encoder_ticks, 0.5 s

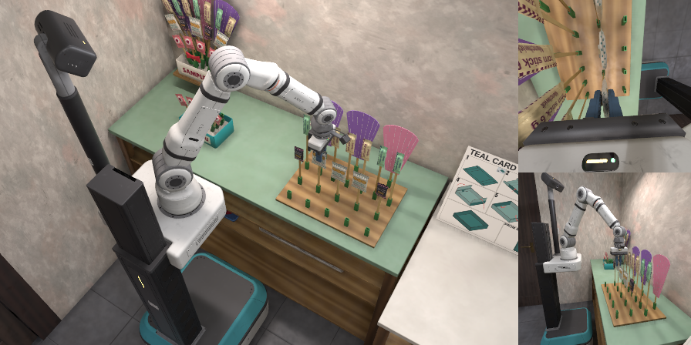R joints 41 28 109 1 43 49, 437 -329 233, 1 0 -100, -100 1 -1, 12. Torso joints 594. Base. Camera -595 -819 1566, 50 37 -78, 54 -84 -5
2518,2363,3292,2054,2532,2604,12,594,0,0,2048

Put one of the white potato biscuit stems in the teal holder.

2465,2274,3302,2043,2560,2720,9,594,0,0,2048
